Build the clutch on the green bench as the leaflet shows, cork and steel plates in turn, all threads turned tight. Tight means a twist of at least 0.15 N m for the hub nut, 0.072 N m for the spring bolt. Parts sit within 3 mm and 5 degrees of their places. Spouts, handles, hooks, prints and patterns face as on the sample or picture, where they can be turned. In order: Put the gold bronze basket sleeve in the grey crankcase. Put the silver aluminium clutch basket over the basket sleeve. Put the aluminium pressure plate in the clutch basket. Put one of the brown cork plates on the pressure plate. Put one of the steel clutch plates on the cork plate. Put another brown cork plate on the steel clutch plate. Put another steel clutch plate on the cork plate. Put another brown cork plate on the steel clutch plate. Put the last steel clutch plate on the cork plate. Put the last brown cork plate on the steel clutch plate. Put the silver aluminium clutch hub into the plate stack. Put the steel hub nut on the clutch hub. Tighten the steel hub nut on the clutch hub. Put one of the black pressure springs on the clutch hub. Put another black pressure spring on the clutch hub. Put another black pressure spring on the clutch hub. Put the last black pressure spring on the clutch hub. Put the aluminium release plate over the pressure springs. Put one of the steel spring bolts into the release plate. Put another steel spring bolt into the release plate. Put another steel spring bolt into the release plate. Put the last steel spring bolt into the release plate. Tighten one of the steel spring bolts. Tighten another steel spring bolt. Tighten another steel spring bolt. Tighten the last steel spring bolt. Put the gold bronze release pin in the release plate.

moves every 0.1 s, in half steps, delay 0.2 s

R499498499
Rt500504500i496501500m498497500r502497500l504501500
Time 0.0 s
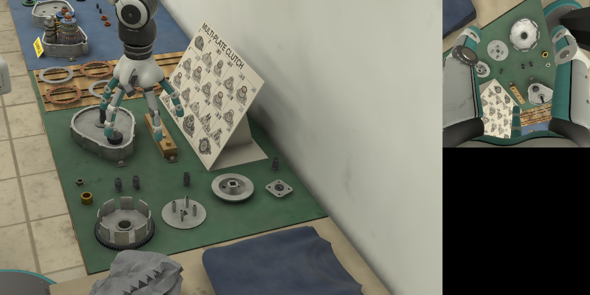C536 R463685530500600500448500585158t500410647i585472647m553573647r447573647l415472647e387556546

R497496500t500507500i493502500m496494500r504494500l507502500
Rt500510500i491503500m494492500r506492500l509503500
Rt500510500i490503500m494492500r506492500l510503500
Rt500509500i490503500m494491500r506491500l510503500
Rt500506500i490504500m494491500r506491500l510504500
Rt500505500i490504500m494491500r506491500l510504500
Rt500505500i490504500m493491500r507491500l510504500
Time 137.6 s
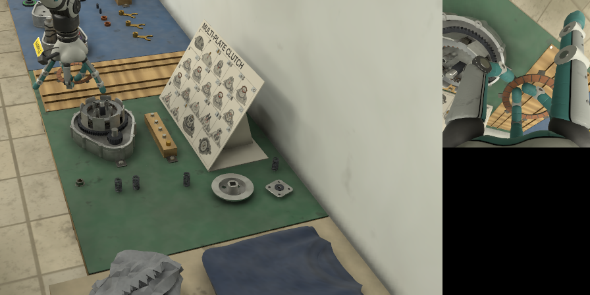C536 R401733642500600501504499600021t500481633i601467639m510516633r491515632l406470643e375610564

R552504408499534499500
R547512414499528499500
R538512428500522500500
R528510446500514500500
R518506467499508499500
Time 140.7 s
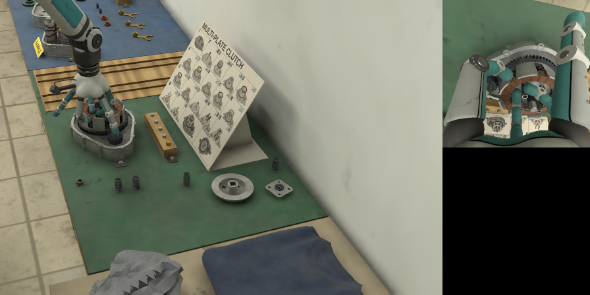C536 R419743613501600500539500592027t500477633i601467639m511518632r488517632l406470643e385604554

Rl485495490
Rt500501500i504499496l488496491
Ri504499496
R499488499l497499497
R499476499l496499497
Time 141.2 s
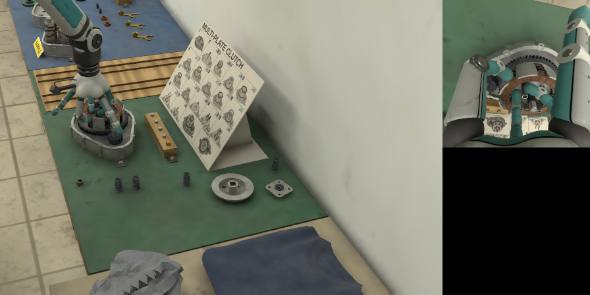C536 R419743613501600500539500592028t500478633i605466636m512518632r488518632l390464631e385604554

R500460497l496499496
R500452497l497499497
R500454497
R499464499
R499478499
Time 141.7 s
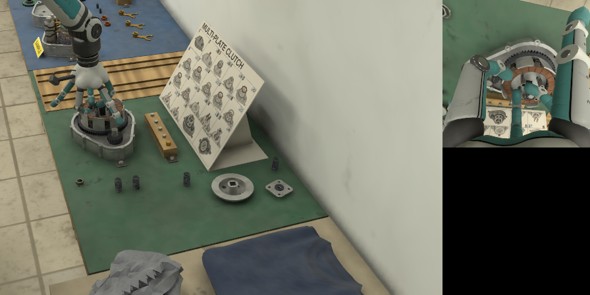C536 R419735613501600500539500592028t500478633i604466636m512518632r488518632l387463629e383601551

hold
hold
hold
Rt500497502i504499497m502502503r498502503l502501502
Rt500483511i498501501m510513512r489513512l508503507
Rt500461516i490503506m525533517r475533517l517506512
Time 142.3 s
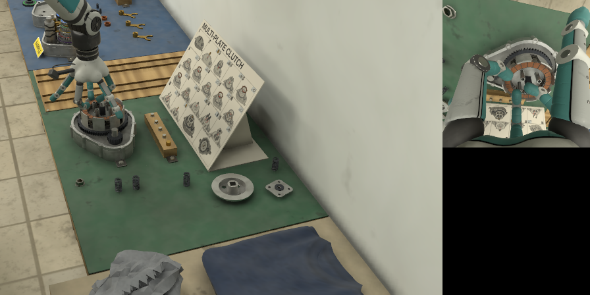C536 R419732613501600500539500592028t500478633i605466636m513518633r488518632l387463629e382599548

Rt500447513i482506510m532543513r468543513l523507515
Rt500450504i484505509m529540504r471540504l521506512
Rt500467497m520527497r480527497l513504507
Ri495502502m510514496r490514496
hold
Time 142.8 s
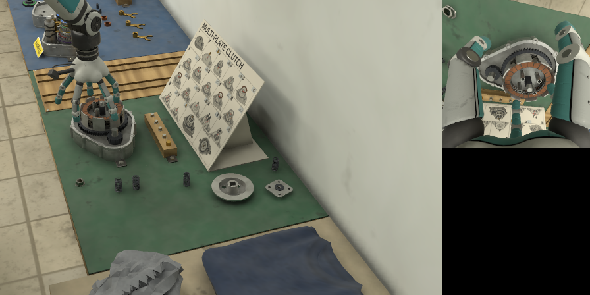C536 R419732613501600500539500592142t500419649i589471645m546563650r454563650l410471645e382599548

hold
Ri497501500m497496501r504495501l504501500
Ri482505505m489485505r511485505l517506505
Rm489485505r511485505l517506505
Ri482505504m489485504r511485504l518506504
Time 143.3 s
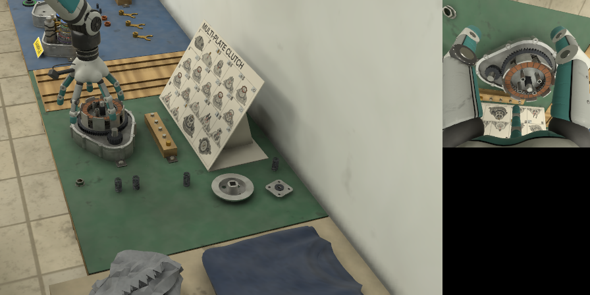C536 R419732613501600500539500592158t500410646i584473647m551570647r449570647l416473647e382599548

Ri482506502m489485502r511485502l518506502
Ri482506501m489485501r511485501l518506501
Ri482506500m490486500r510486500l518506500
Ri483506499m492489499r508489499l518506499
Ri483506498m494492498r506492498l517505498
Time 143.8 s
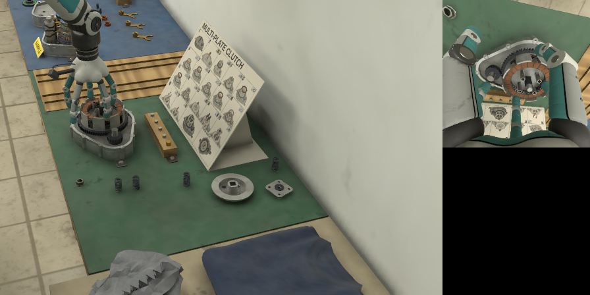C536 R419732613501600500539500592121t500410646i556482652m534547652r466547652l444482652e382599548

Rt500499500i483506497m495494498r505494498l517505497
Rt500498500i483505496m496494498r504494498l517505496
Rt500497499i487504496m496495497r504495497l513504496
R501498496m497495497r503495497
R514496489t500499500m497496497r503496497
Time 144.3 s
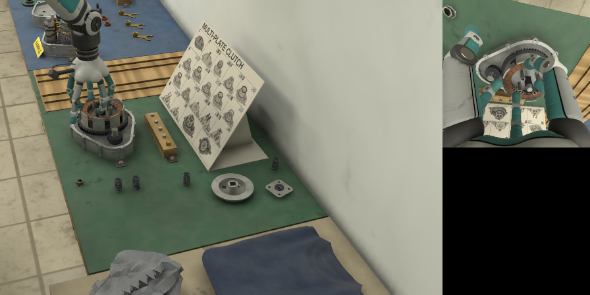C536 R419732613501600500539500592104t500409646i533489649m526536650r474536650l467489649e382599548

R531496480
R548494472500502500500
R561494465
R576494458500504500500
R586494453500504500500
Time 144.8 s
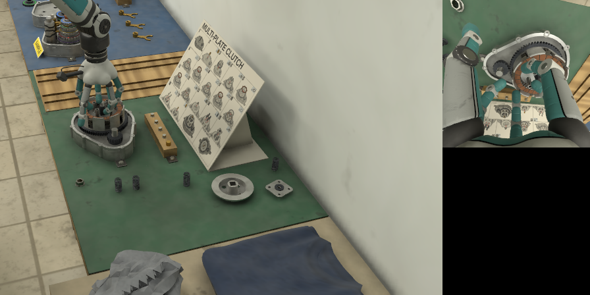C536 R427731609500600500540500592096t500407646i526491646m522530647r478530647l474491646e385599547

R591496449500504500500
R591500449500504500500
R591504449500506500500
R589508448500506500500
R589512448499506499500
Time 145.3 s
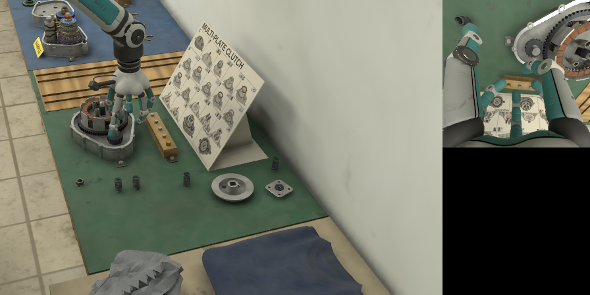C536 R448731598500600500542500591095t500407646i526491646m522530647r478530646l474491646e395601542

R589514448499506499500
R589516448501506499500
R589516448501506499500
R588514446499506499500
R588516449499504499500
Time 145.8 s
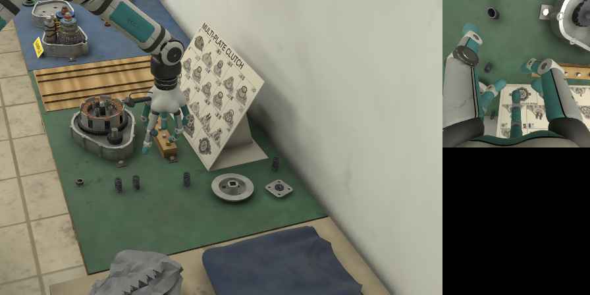C536 R475735584499600500548500588095t500407646i526491646m522530647r478530646l474491646e408608538

R588520449501504499500
R588524452501506499500
R588528455
R585532458499504499500
R575534462499504499500
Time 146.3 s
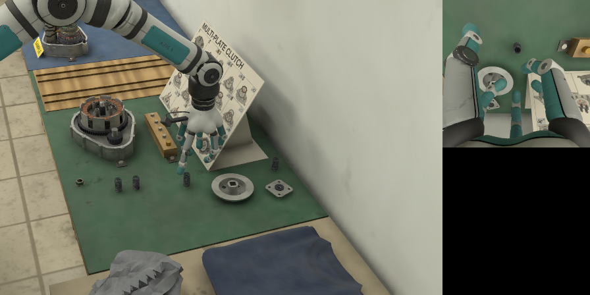C536 R500741571499600500552500585095t500407646i526491646m522530647r478530646l474491646e422620534

R564530468
R550522476501502499500
R537516483
R518508490
hold
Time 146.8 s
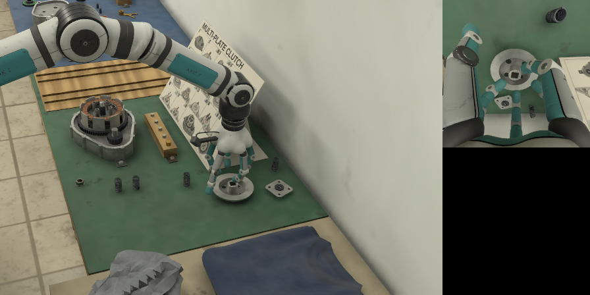C536 R517749563499600500554500584095t500407646i526492646m522530647r478530646l474491646e433638530

hold
R499498499
R499500499500502500500
R499512499499504499500
R497524497499506499500
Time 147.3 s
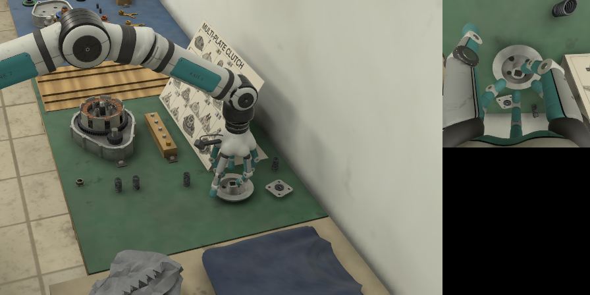C536 R519750562499600500554500584095t500407646i526492646m522530647r478530646l474491646e434641530

R497528497
R499526499
R499522499
R499516499
hold
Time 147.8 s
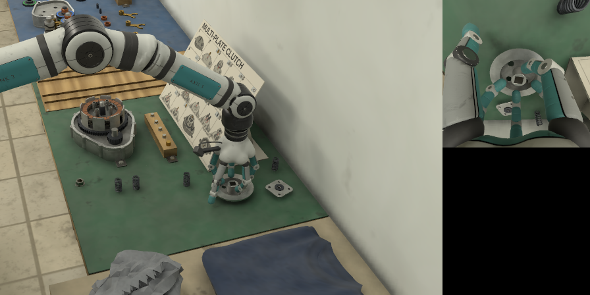C536 R519756562500600499557501582095t500407646i526492646m522530647r478530646l474491646e435644531

hold
hold
R497498497
R496498496
hold
R497498497
